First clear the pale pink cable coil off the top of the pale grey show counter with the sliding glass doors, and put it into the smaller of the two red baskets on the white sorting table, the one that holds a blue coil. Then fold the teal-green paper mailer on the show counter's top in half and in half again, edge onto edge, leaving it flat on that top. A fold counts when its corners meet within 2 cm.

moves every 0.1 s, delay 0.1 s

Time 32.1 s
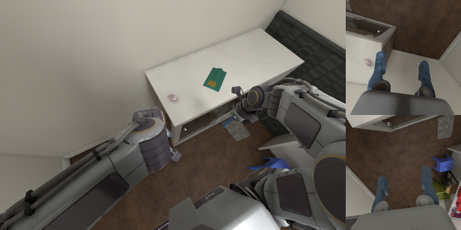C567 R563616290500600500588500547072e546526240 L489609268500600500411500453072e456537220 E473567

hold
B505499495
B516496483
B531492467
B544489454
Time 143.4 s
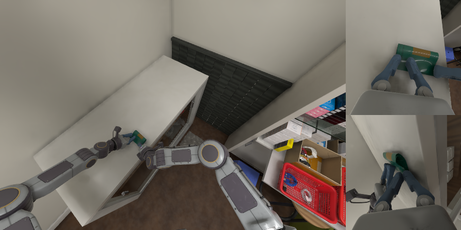C560 R451667298441559556543581460000e534597272 L438668311550563559577500436012e393592235 E494560

R505504504
R502505503
hold
hold
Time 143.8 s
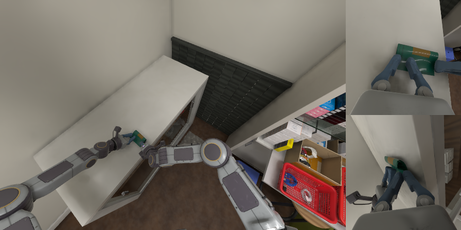C560 R453667299441559556543581460000e535597272 L438668311549563559577500436012e393592235 E494560

hold
R498501498
R496501495
R494501493
R494501492
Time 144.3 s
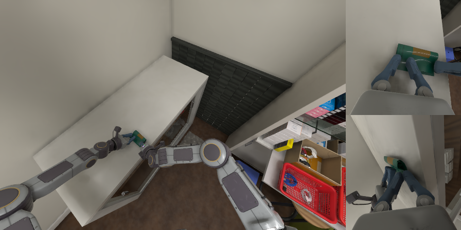C560 R452668298441559556543581460000e534598272 L438668311549564559577500436012e393592235 E494560

R495501494
hold
hold
hold
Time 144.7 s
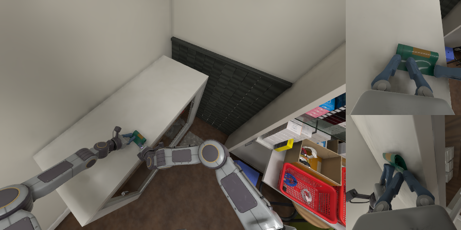C560 R451668297441559556543581460000e533598271 L438668311550564559577500436012e393592235 E494560

hold
R501492499
R502483501500499500500 L500502499
R502477510501495501500
R499479521502490502500
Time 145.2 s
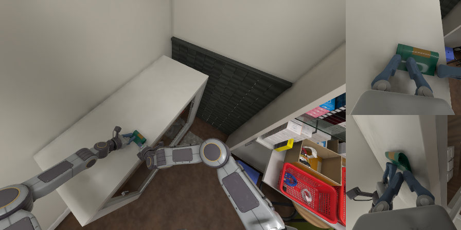C560 R451663298440558555543581461000e535595272 L438668311549564559577500436012e393592235 E494560

R495486533502485503500
R489492539502482503500
R481499543501482503500
R475505542501483502500
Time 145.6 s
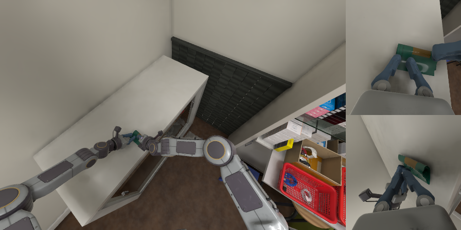C560 R448660310429555544547583471000e535594273 L438668311549564559577500436011e393592235 E494560

R476511534501486501500
R482515523501490500500
R490516511501494500500
R496516503
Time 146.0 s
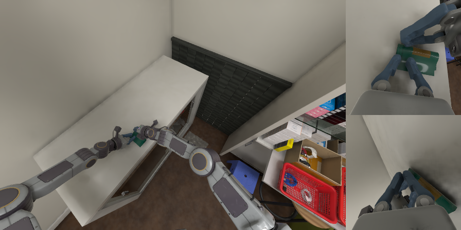C560 R441664320424555535550584478000e526604267 L438668311549564559577500436012e393592235 E494560

R500512500
R501508499
R503498497499501500500e515498511
R506489493499500500500e531491523
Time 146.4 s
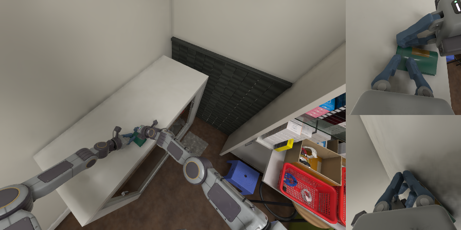C560 R441667320423554534550584479000e521611261 L438668311549564559577500436012e393592235 E494560

R510487486
R513491482
R511503486
R507512491
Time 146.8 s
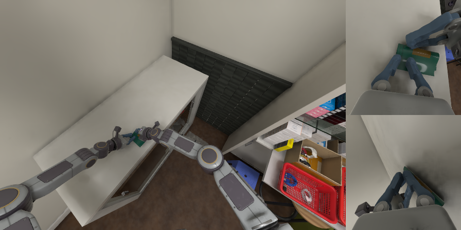C560 R444664316423555534550584478000e533609268 L438667311549564559577500436012e393592235 E494560

R502511496
L500502500
R501505498
hold
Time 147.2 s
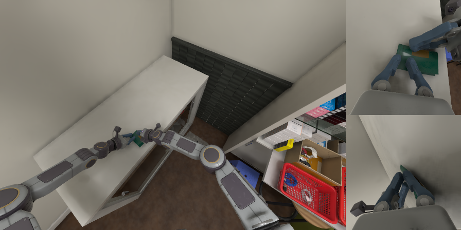C560 R445667315423554534550584479000e535610269 L438668310549564559577500436012e393592235 E494560

hold
R501493498
R503485497
R509484492
R514489488
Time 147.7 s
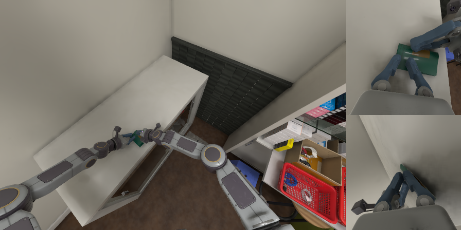C560 R446665315423554533550584478000e537609270 L438667311549564559577500436012e393592235 E494560

R513500488
R508508492
R503514496
R501515498
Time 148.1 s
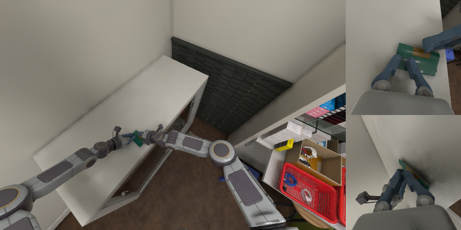C560 R450664311423554534550584478000e543608272 L438667311549564559577500436012e393592235 E494560

R501511499
R500507499
hold
hold
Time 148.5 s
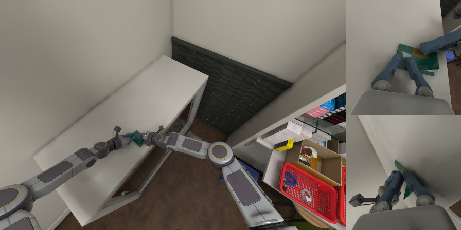C560 R450667311423554533550584479000e543609272 L438668311549564559577500436011e393592235 E494560

hold
R504497498
R508491497
R513487494
R517486492
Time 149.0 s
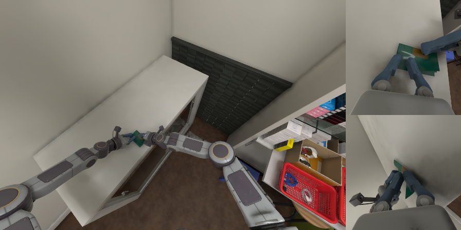C560 R451666311423555533550584478000e544608272 L438667311549564559577500436012e393592235 E494560

R518487490
R517489491
R512493494
hold
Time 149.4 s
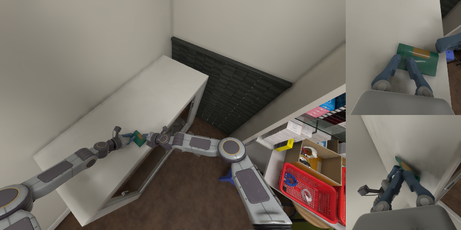C560 R457661307423554534550584478000e553604275 L438667311549564559577500436012e393592235 E494560

hold
hold
hold
R495504497
R490508495
